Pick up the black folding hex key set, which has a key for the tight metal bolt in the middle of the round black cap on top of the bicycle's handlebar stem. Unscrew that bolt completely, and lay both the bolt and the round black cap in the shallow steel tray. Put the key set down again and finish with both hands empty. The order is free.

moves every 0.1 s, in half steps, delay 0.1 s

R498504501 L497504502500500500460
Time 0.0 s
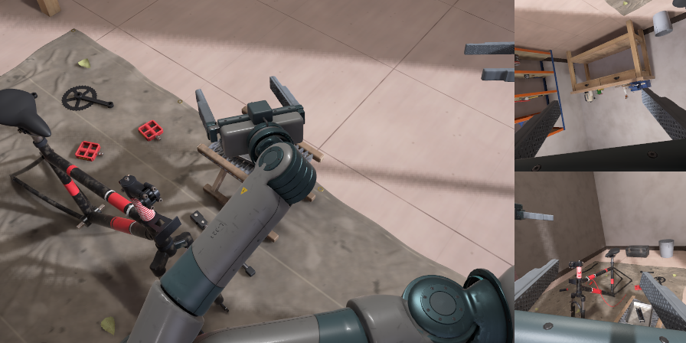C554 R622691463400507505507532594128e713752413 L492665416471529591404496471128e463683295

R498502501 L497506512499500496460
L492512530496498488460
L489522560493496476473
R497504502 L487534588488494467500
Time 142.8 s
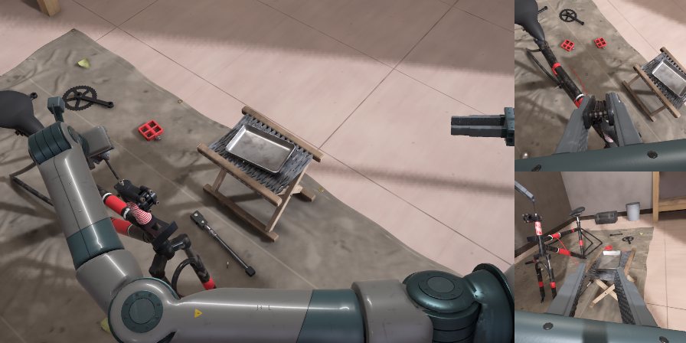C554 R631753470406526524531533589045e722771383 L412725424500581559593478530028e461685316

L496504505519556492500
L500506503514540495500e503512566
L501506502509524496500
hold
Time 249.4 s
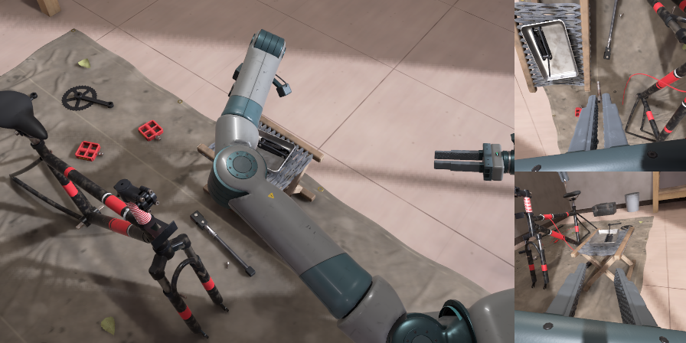C554 R631791470406526524531533589045e722809383 L490754480471595512449496414009e493697390

L561622557e548552557
L550632550e543558550
L540638543e539558541
L534642537
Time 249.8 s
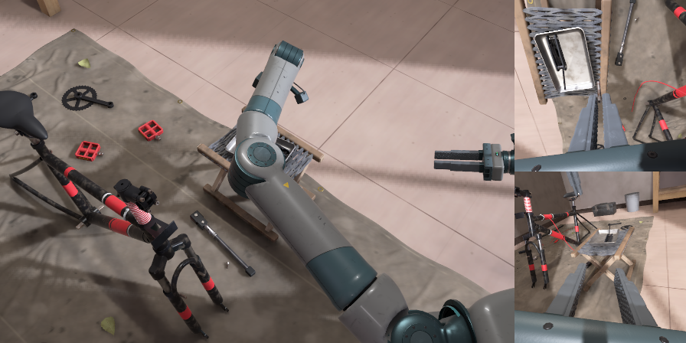C554 R631791470406526524531533589045e722809383 L501772490471595512449495414009e502706400

L530644535
L529644533
L527644530
L525642529
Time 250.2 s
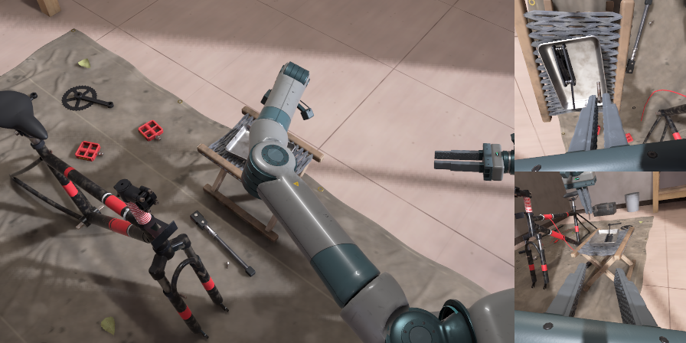C554 R631791470406526524531533589045e722809383 L506794496471595512449495414009e508718406

L518630522e547570528
L509612513
L505584507
L501560504
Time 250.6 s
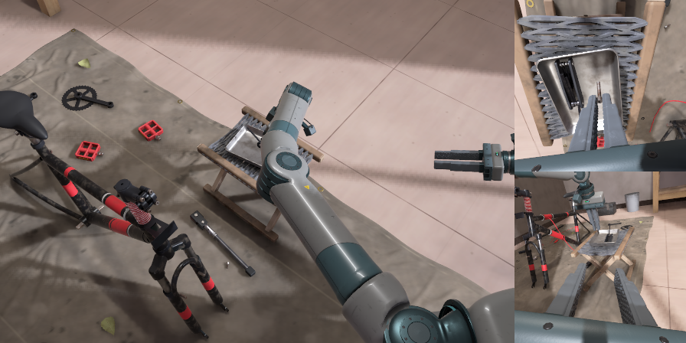C554 R631791470406526524531533589045e722809383 L510815499471595512449495414009e516730411

L490540507
L481528511500498500500
L475524513
L475526513
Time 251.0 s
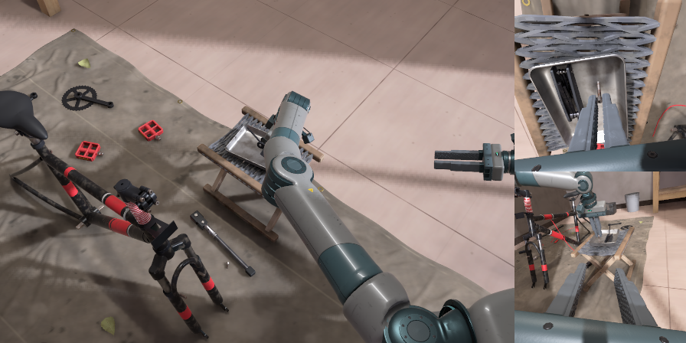C554 R631791470406526524531533589045e722809383 L509823500471595512449496414009e519735411

L478528511
L481530508
L487534507
L492534503500502500511
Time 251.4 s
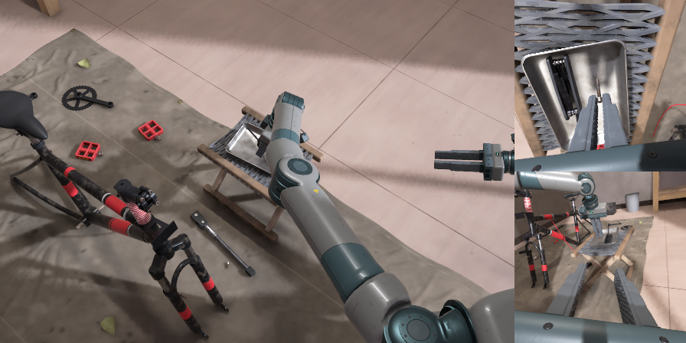C554 R631791470406526524531533589045e722809383 L505825502471595512450496413009e523739413

L497530500
hold
hold
hold
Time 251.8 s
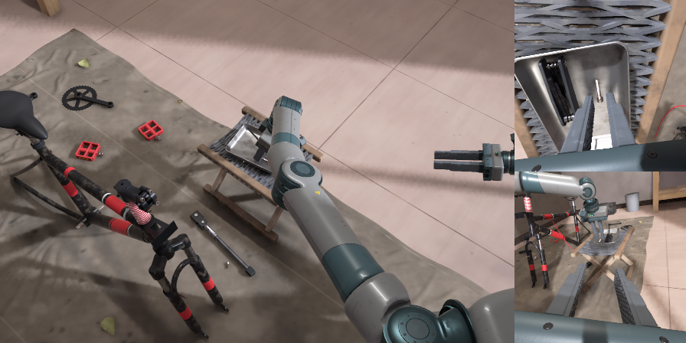C554 R631791470406526523531533589045e722809383 L504829502471595512449496414020e524741413

hold
L500478503
L498448501500500500518
L495408496
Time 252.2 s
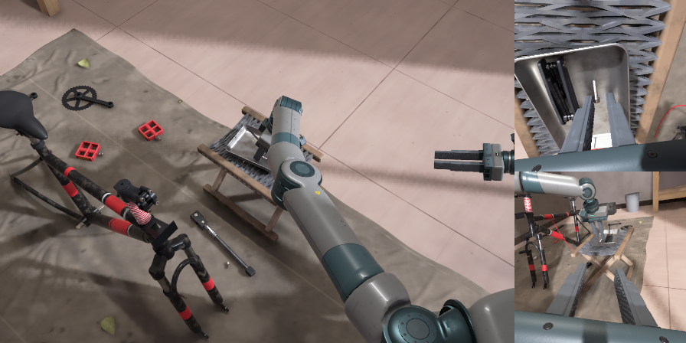C554 R631791470406526524531533589045e722809383 L504828502471595513449496414020e524741413

L489384488e443412479
L484370482e440404479
L481364477
L477366472
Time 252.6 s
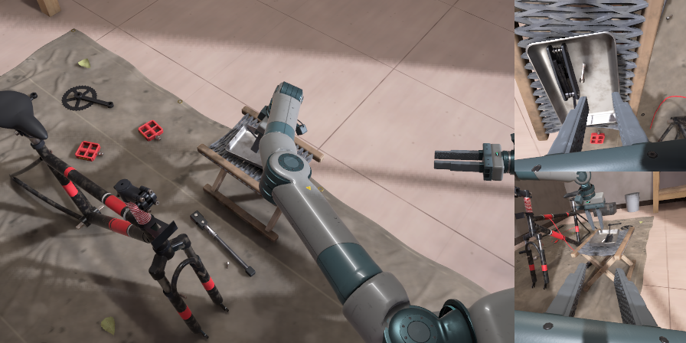C554 R631791470406526523531533589045e722808383 L503811501471595513449496414038e516729410

L476364470
L475364471
L475364471e468416469
L473364470
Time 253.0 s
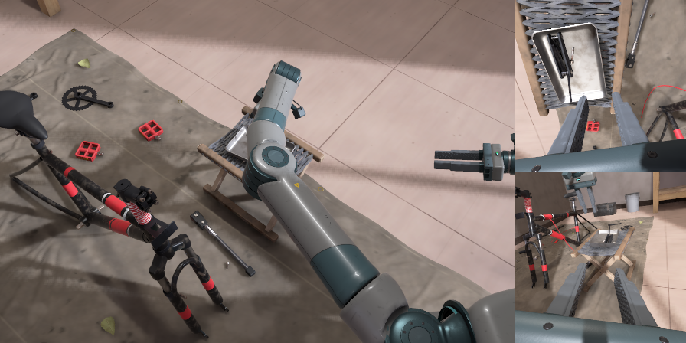C554 R631791470406526523531533589045e722809383 L500789497471595513449496414038e507716405

L471366469
L466370463
L456378455498500497500
L443388445497500495500
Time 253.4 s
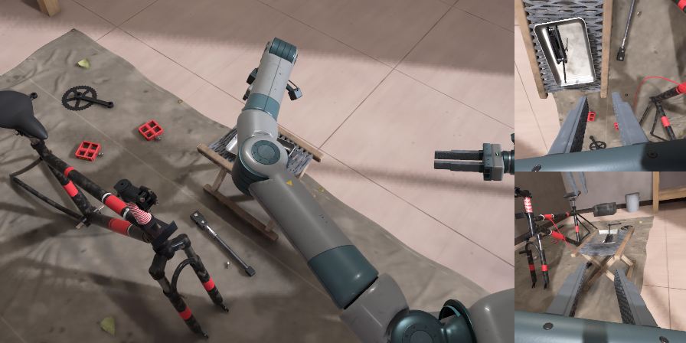C554 R631791470406526523531533589045e722809383 L495767492471595513449496414038e502704400

L431402434495500493500e458448444
L418422423495500493500e449458436
L407442414497502492500e438470424
L399466410496502491500e436486421
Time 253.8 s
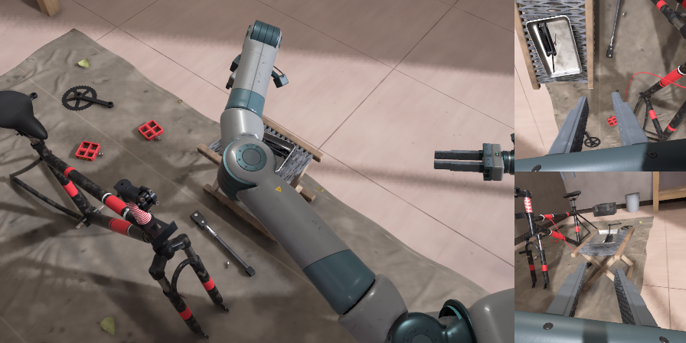C554 R631791470406526523531533589045e722809383 L485749482473596512449496414038e495696391

L394484406495502489500
L394498406495502489500
L393506405495502489500
L393508405495502489500
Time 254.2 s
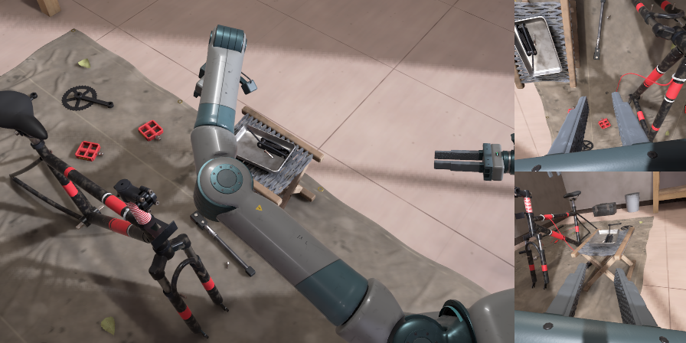C554 R631791470406526523531533589045e722809383 L469744468479597510448497415038e484695378

L393510405495502489500
L393510405495502489500e461510432
L391512406493504490500e469508436
L390512404494504492500
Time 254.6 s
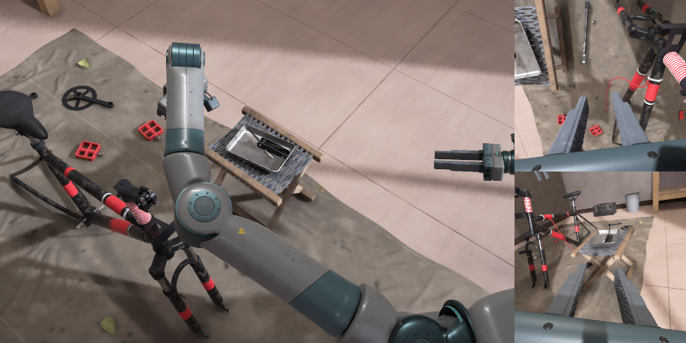C554 R631791470406526523531533589045e722809383 L452745453485599508446499416038e476698366

L391512406494504492500
L393512405495502489500
L394512406495502489500
L405512415496502491500
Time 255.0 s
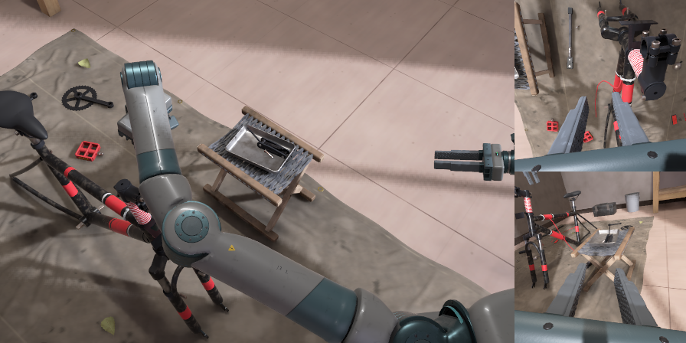C554 R631791470406526524531533589045e722809383 L434746437490599505444499417038e471700358

L420510429495502493500
L442508450
L460506467498500497500
hold
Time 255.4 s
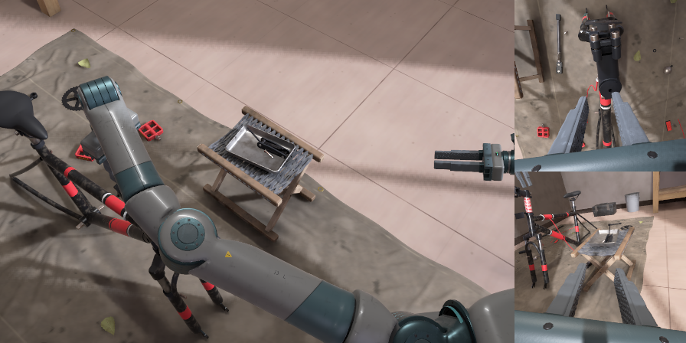C554 R631791470406526524531533589045e722809383 L421747425495600504444500417038e470701356

hold
L494504499
hold
hold
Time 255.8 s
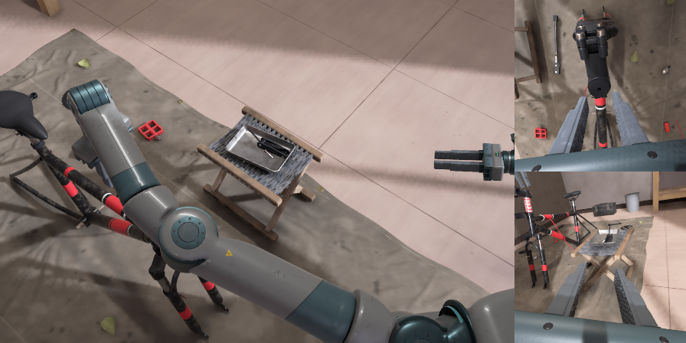C554 R631791470406526524531533589045e722809383 L418747423496600503444500417038e471701357

hold
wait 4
L500514503
L502524503
L503530500
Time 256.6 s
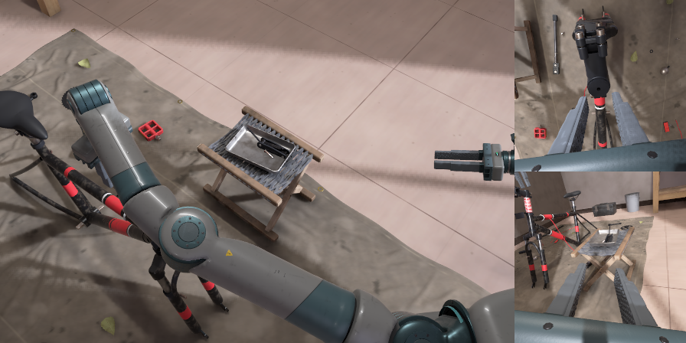C554 R631791470406526524531533589045e722809383 L418747423496600503444500417038e471701357

L504528499
L503522498
L503518500
hold
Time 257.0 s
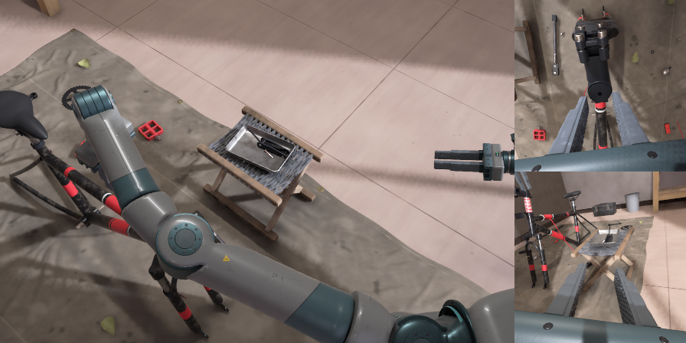C554 R631791470406526524531533589045e722809383 L419751423496600503444500417038e469703354

hold
hold
L498504501500500500497
hold
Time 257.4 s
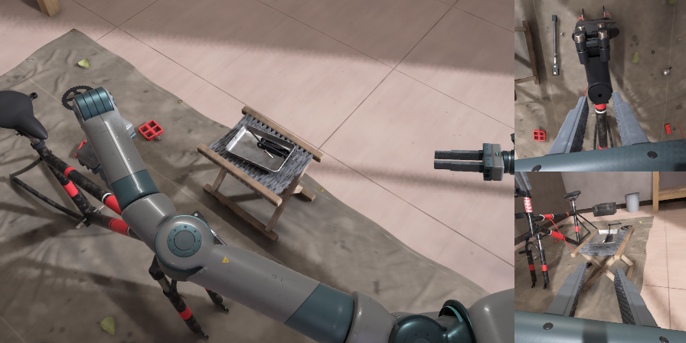C554 R631791470406526524531533589045e722809383 L419752423496600503444500417035e469704354

L497504500498500501497
hold
L499506498498500501497
hold
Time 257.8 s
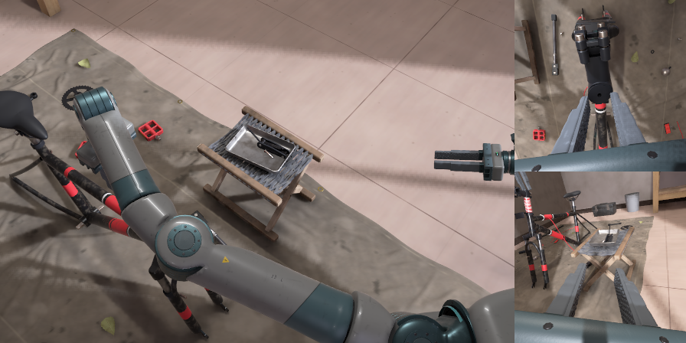C554 R631791470406526524531533589045e722809383 L419752423495600503444500417033e469704354

hold
L499504498499500498497
hold
hold
